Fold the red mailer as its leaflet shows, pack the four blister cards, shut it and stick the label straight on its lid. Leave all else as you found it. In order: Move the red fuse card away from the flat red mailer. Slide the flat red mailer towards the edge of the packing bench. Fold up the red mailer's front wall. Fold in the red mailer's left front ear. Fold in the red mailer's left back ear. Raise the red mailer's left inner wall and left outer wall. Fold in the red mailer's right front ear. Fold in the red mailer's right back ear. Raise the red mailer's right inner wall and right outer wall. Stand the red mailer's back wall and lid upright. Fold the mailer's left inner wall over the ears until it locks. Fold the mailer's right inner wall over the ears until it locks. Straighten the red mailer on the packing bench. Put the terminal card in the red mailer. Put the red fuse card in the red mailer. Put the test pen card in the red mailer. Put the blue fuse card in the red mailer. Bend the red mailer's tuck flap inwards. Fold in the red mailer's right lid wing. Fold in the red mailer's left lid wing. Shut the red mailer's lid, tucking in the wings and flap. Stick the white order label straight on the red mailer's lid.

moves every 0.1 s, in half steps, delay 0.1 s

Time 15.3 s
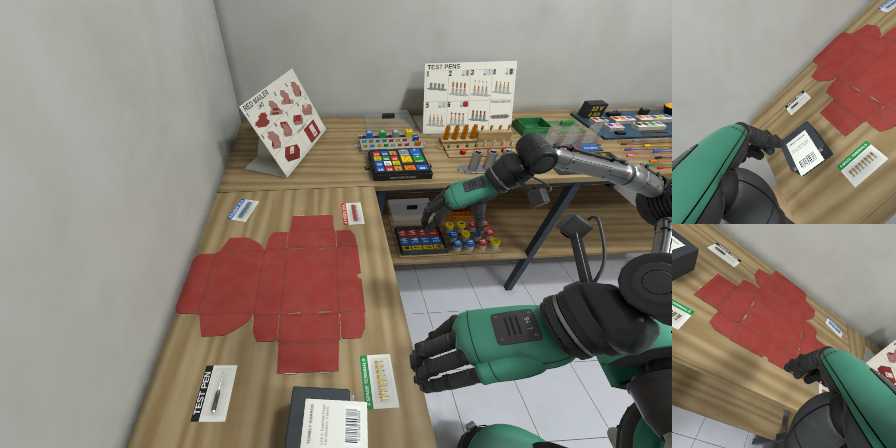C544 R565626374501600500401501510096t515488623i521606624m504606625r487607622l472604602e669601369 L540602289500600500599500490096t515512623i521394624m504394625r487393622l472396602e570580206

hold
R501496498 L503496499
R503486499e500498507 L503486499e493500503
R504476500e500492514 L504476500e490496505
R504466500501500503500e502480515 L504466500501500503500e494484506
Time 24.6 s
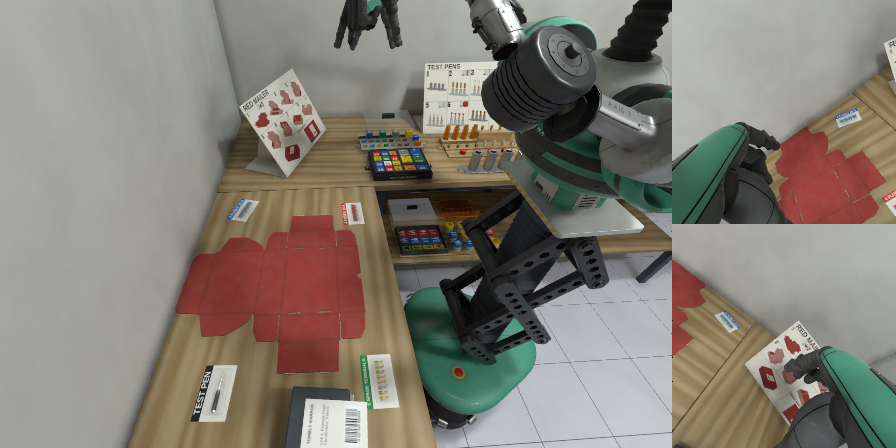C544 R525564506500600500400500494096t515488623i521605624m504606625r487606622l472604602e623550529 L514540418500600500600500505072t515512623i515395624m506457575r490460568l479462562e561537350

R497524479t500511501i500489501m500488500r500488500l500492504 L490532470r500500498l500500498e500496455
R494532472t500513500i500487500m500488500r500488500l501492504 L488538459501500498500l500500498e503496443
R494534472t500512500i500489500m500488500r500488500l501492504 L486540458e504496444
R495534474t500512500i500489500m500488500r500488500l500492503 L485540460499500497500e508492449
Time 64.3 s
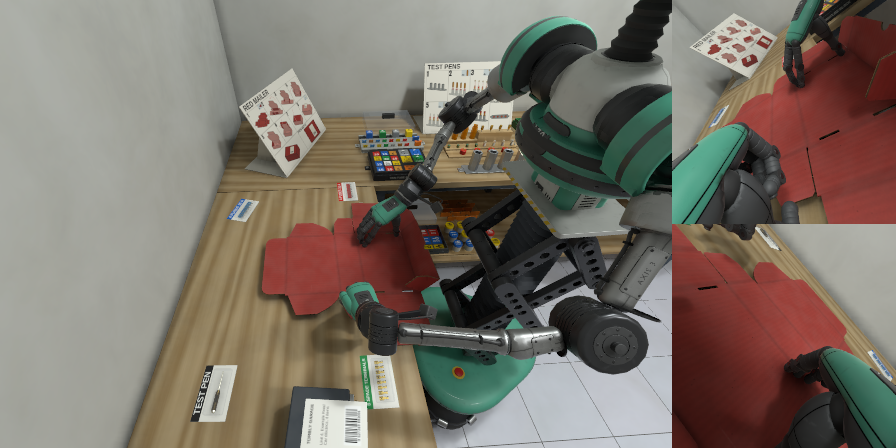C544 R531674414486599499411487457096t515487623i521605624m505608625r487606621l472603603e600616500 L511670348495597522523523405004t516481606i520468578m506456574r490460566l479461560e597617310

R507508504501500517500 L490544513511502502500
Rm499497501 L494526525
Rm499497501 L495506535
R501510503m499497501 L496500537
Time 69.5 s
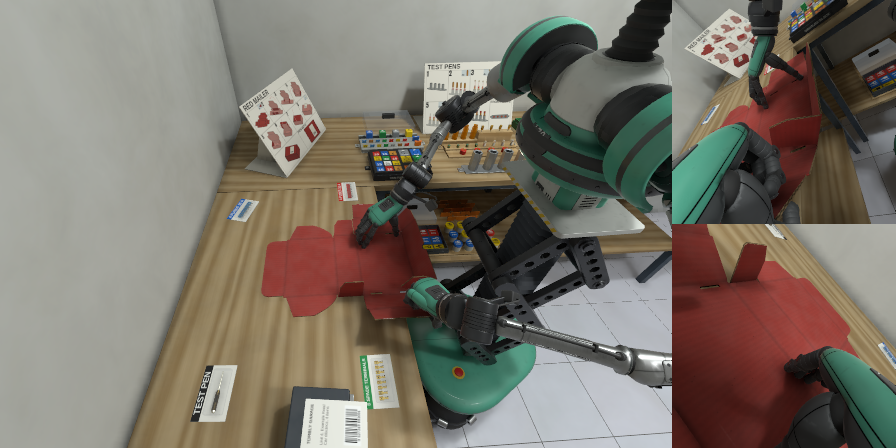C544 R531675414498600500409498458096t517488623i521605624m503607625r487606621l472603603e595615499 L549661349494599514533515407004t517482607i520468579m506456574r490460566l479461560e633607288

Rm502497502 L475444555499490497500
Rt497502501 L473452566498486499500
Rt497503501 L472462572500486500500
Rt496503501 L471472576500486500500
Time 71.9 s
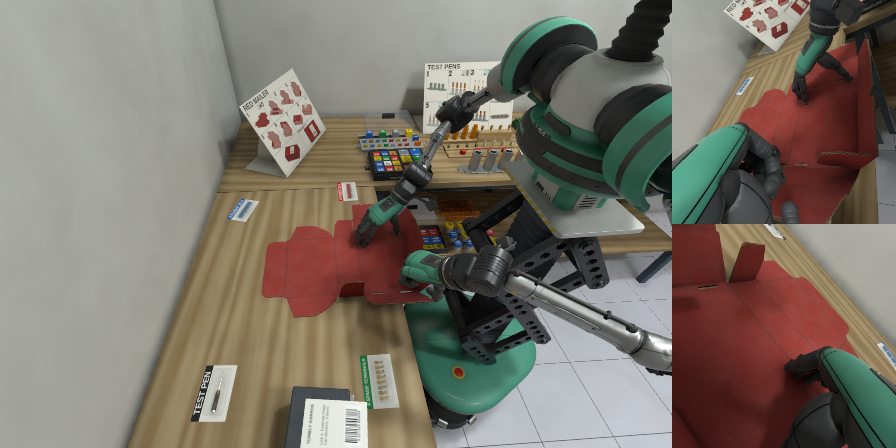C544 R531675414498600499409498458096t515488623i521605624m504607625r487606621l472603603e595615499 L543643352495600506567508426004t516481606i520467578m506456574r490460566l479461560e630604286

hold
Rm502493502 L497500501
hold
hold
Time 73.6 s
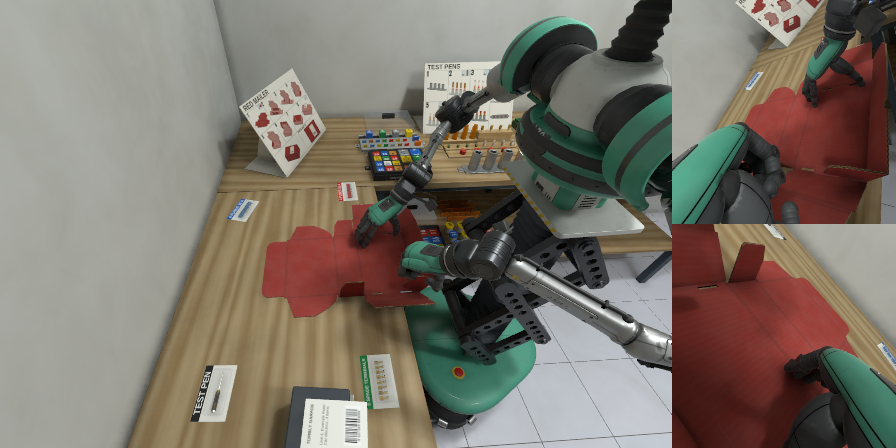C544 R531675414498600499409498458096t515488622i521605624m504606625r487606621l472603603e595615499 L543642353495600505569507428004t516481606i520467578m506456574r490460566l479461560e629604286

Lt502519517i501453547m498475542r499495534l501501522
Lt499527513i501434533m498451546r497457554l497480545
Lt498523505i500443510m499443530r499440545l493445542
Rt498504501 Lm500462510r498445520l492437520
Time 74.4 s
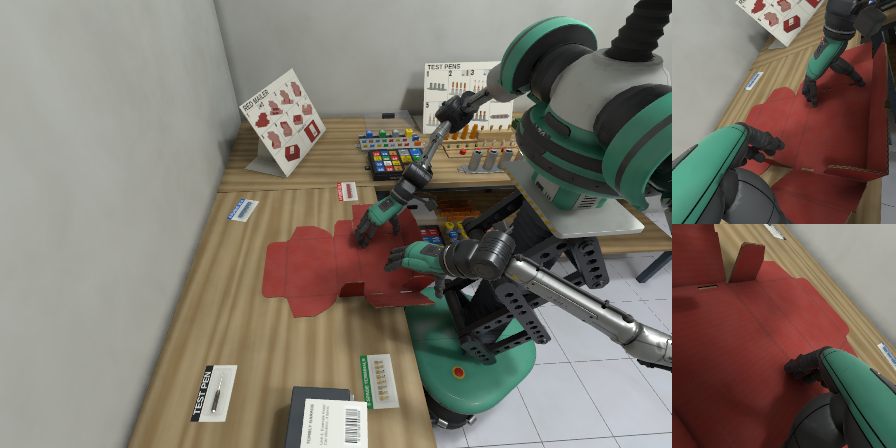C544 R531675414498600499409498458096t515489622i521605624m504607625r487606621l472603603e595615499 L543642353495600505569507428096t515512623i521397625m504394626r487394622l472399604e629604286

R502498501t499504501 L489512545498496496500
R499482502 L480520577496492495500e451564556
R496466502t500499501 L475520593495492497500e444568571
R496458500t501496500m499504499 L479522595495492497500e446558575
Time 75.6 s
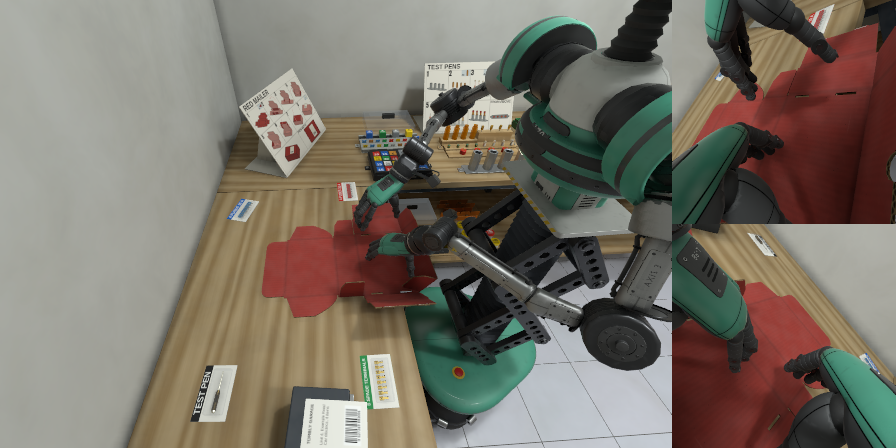C544 R529655414500600500410500457096t515488623i521605624m504606625r487606621l472603603e590610501 L536672384500600500575500434096t515512623i521395624m504394626r487393622l472397603e617626313

L501528498m500499500
Lm500497501
Lm500497501
Lt501500500m500496501
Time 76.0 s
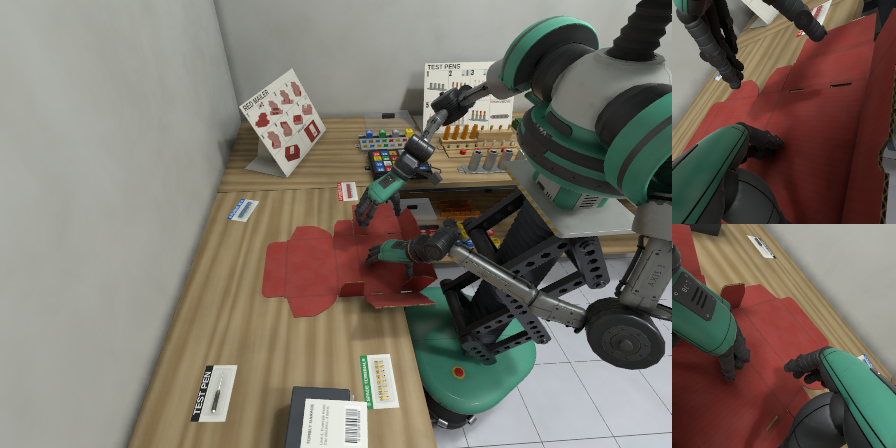C544 R529654414500600500410500457096t515488623i521605624m504606625r487606621l472603603e590610501 L536674385497600502575503434096t515512623i521395624m504396625r487393622l472397603e618626313

Lm500495501
Lm500494501
R494502501
Lm500493501
hold
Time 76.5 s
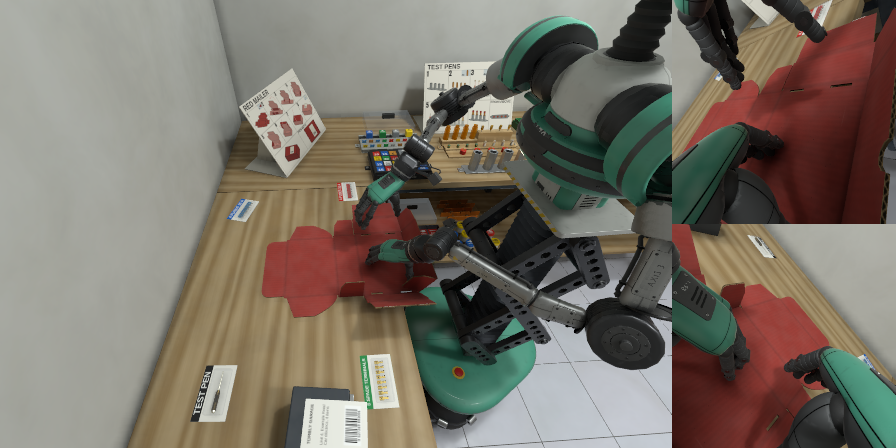C544 R529655415500600500410500457096t515488623i521605624m504606625r487606621l472603603e590610501 L536674385497600502575504434096t515513623i521395624m504396625r487393622l472397603e618626312

R496500500 Lt501499500m500492501
hold
Lm500491500
Lm500491500
Ri498501500m499487501r500494501l499500500
Ri496500500m500457488r500465498l501483506 Lm500490500
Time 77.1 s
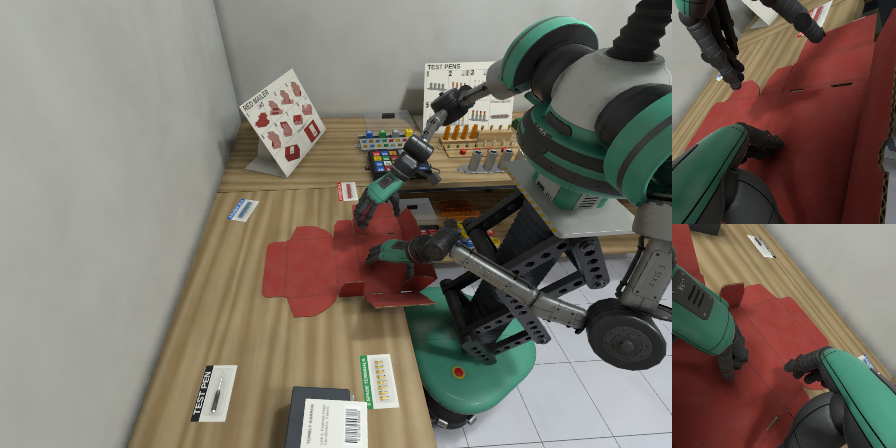C544 R529655414500600500410500457096t515488623i521605624m504606625r487606621l472603603e590610501 L536674384496600502575504434096t515512623i521395624m504396626r487393622l472397603e619626312

Ri495500499m501442464r502438473l505452500 Lt501499500
Ri496500500m502457455r502445452l507439473 Lt501498500m500490499
Rm502480466r502470452l505457453 Lt501497500
Rm501495485r501493473l501486460 Lt501495501
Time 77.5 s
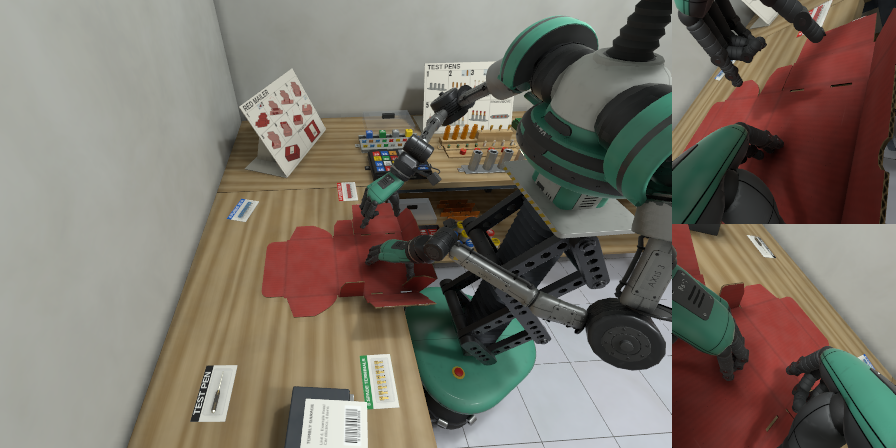C544 R529655414500600500410500457072t515488623i516604624m505546586r489542586l478543592e590610501 L536674384497600501575503434096t515513622i521395624m504389625r487393622l472397603e618626313

Rm501498493r501499492l500500482 Lm499498500
Rm500500495r501500498l501500496 Lm499501501
Rt500504501i499494501r500501496l501500496 Lm499503502
R510502525499504506500t500511501i499489501 Lm500504502
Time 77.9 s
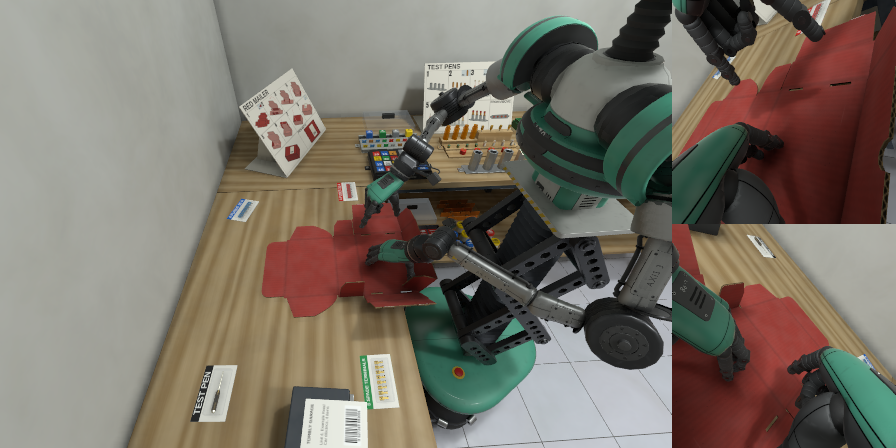C544 R529655414500600500410500457071t515488623i516605624m506544575r490539570l479539563e590610501 L536674384498600501575502434096t515513622i521395624m504386624r487393622l472397603e618626313

R527504559495510516500t500515501i500485499 L502522497m500506502
R537504577493514519500t500514496i500486493 Lt501495501m499507502
R541504582493514519500t500512490i501486485 L504522498m499508502
R539504581492514521500t501512483i501488485e568428568 Lm500509502
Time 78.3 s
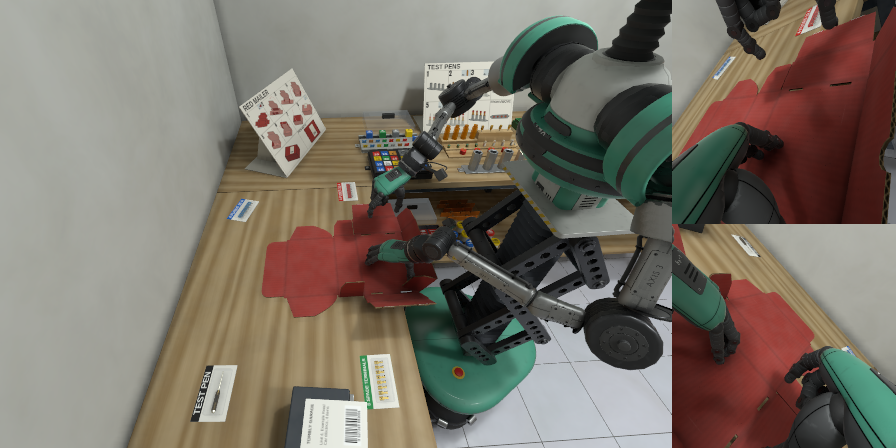C544 R535655427488599497407488465045t515505623i515586621m506544574r490540566l479539560e604602515 L536674385498600501575502434096t515513622i521395624m504387624r487393622l472397603e618626313

R539506578493514519500t501509486i501495491 Lm500510503
R541516570494512517500t500505492i500497496 Lm500512503
R544532562495510516500t500504497i500498499 Lm500513503
R537544542496506510500t499503500i500497498m500500499r500500499l500500499 Lm500514503
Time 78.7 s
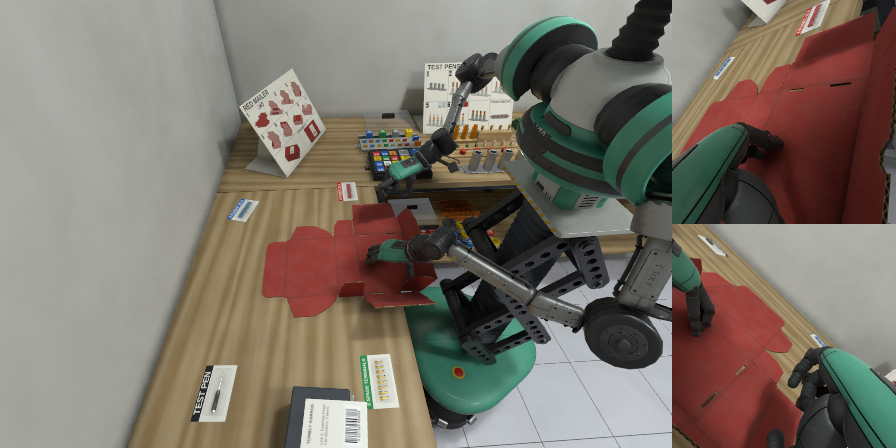C544 R544657443473596493407472474030t516516607i516577608m506544574r490540566l479539560e616586525 L536674385498600501575502434096t515513622i521395624m504387624r487393622l472397603e618626313

R526550519498504503500t500501500i500499500m500499500r500501500 Lm500515503
R516546505t500501500r500501500 Lm500516503
R511536502r500500501 Lm501517503
R506522501 Lm501518503
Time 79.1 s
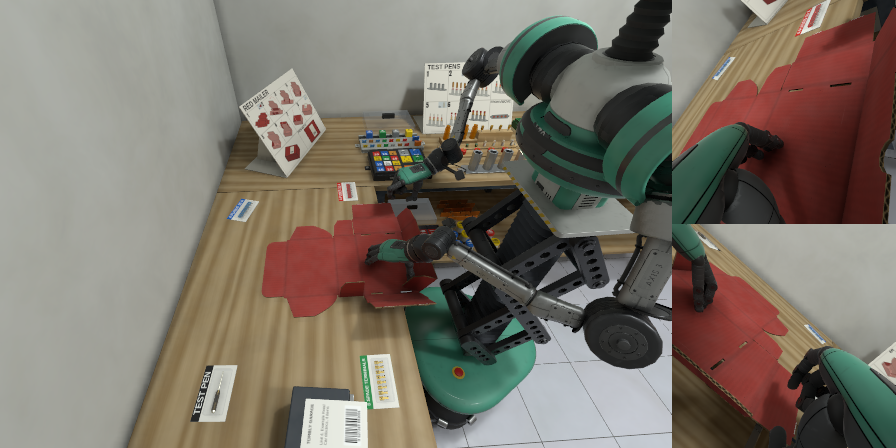C544 R549667447470595492408469477026t516518607i516575608m506543574r490541566l479539559e619589525 L536674385497600501575503434096t515513622i521395624m504388624r487393622l472397603e618626313

Rm500501500 Lm501519503
Lm500520503
Lm500520503
Lm500519503
Ri505492504 Lm500518503
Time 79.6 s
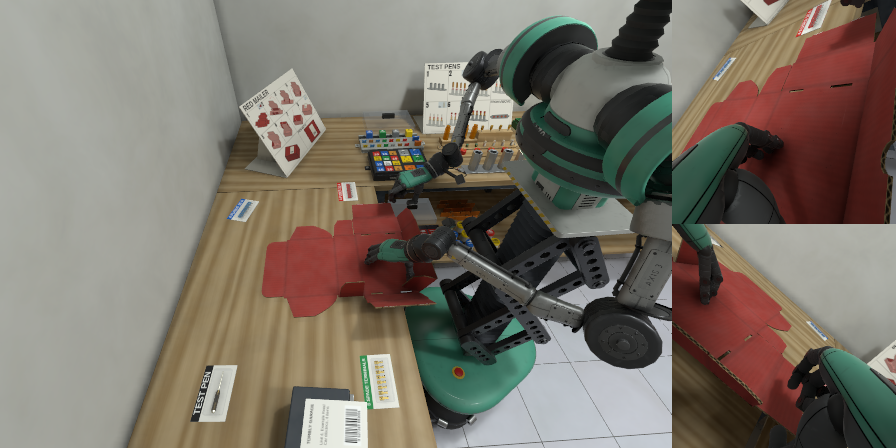C544 R550669448470595493408469477026t516519607i516575608m506544574r490540567l479539559e619589524 L536674385497600501575503434096t515513622i521395624m504393625r487393622l472397603e618626313

Ri505491502
Ri504486495
Ri502486493
Ri501487493
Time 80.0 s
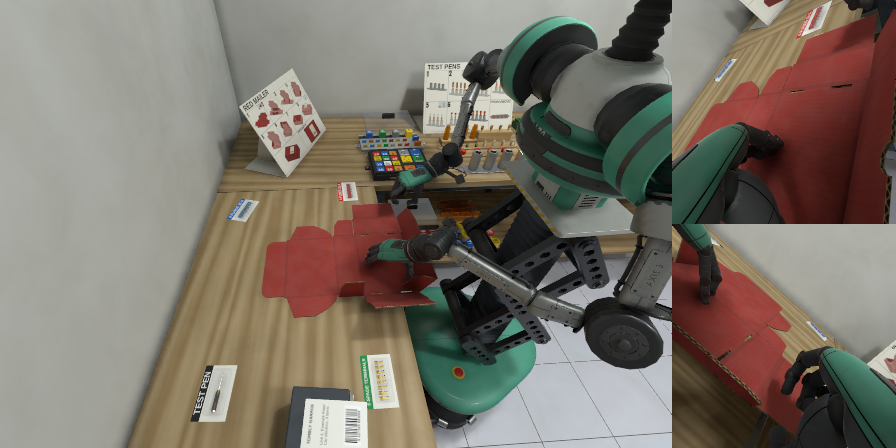C544 R550668448470595493408469477019t516519607i522561605m506544574r490540567l479539559e619589524 L536674385496600502575504434096t515512622i521395624m504396625r487393622l472397603e618626313

Ri500488492
Ri499489491 Lm500512502
Ri499490490 Lm500510502
Ri499491490 Lm500509503
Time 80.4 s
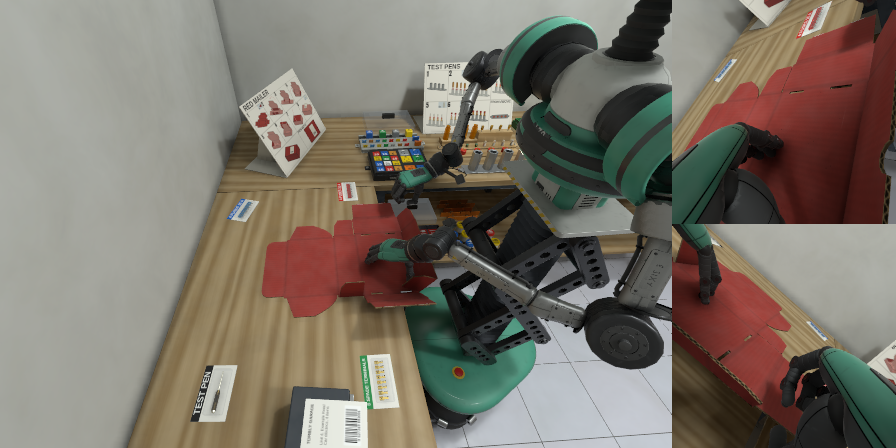C544 R550668448470595493408469477012t516519607i521546595m506544574r490540567l479539559e619589524 L536674385496600502575504434096t515512622i521395624m505398625r487393622l472397603e618626313

Ri499492490 Lm499508503
Ri499493491
Ri499493492 Lt502496501m499507502
Ri499494493 Lm499506502
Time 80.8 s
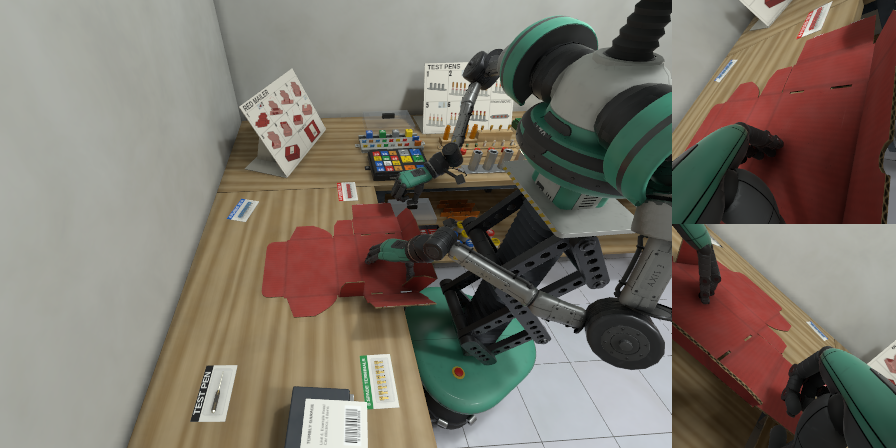C544 R550668448470595493408469477007t516519607i520536583m506544574r490540567l479539559e619589524 L536674385496600502575504434096t515511622i521395624m505398626r487393622l472397603e618626312

R498502496 Lm499505502
R500506467 L504524493m499504502
R500510436 L504522493
R499508448 Lm499503501
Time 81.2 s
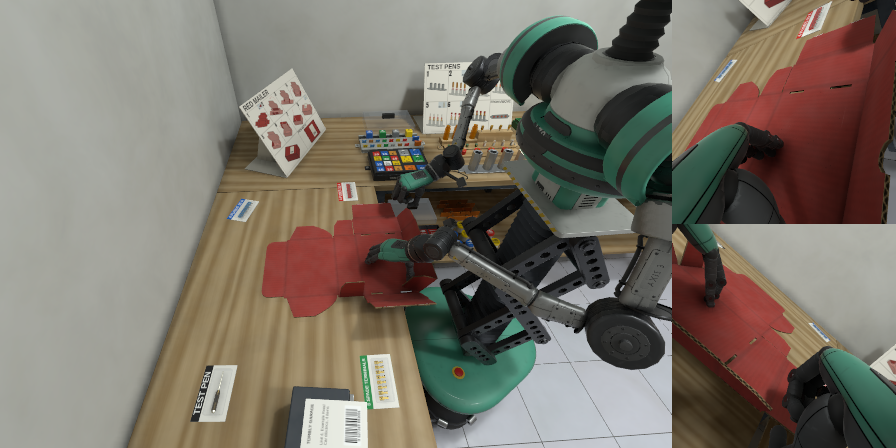C544 R551670441470595492408469477005t516519607i519533579m506544574r490540567l479539559e620597521 L536674385496600502575504434096t515511622i521395624m505397626r487393622l472397603e618626312

R498504480 Lm499502501
Lm498502501
Lm498501501
hold
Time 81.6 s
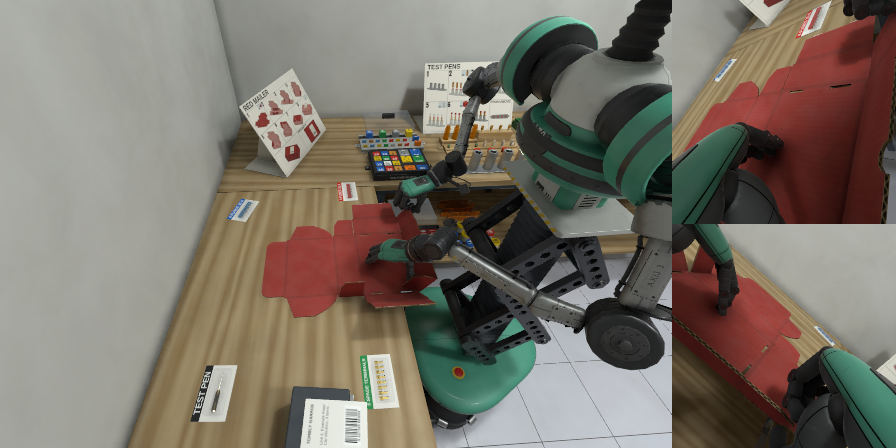C544 R551670438470595493408469477005t516519607i519533579m506544574r490540567l479539559e620599520 L536674385497600502575504434096t515510622i521395624m504397626r487393622l472397603e618626312

Lm498500501
R498500499 Lm498500501
Lm498499501
R496502500
R478508498501496498500 Lm498498501
R458514495502490497500 Lt503497501
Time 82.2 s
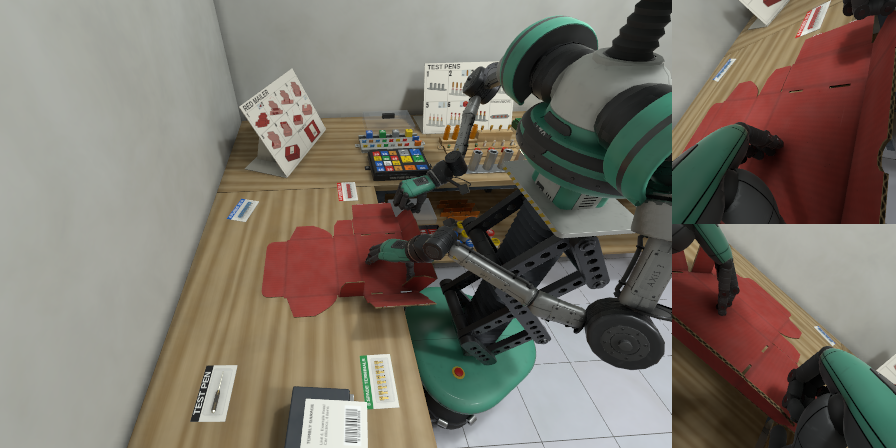C544 R549671438470595493408469476005t516519607i519533579m506544574r490540567l479539559e619600519 L536674385497600501575503434096t515510623i521395624m504396625r487393622l472397603e618626312

R453506492504478490500 Lm498498501
R458492488504470486500 Lm498497501
R461486480505466484500 Lt503498501
R462486474507466485500 Lm498496501
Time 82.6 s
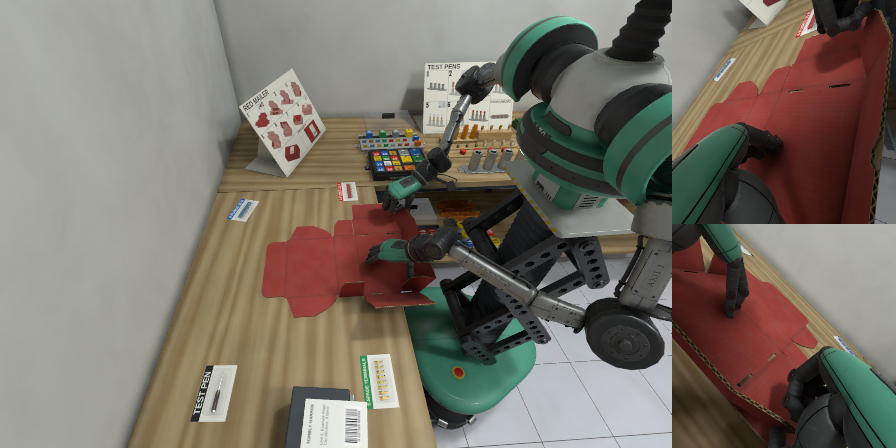C544 R541670435481598491412479457005t516518607i519533579m506544574r490540567l479539559e610598519 L536674385497600501575503434096t515510623i521395624m504396625r487393622l472397603e618626312

R466488467508466486500
R471490463507464488500 Lt503499500m498495501
R475492456505464492500
R480494452503462495500
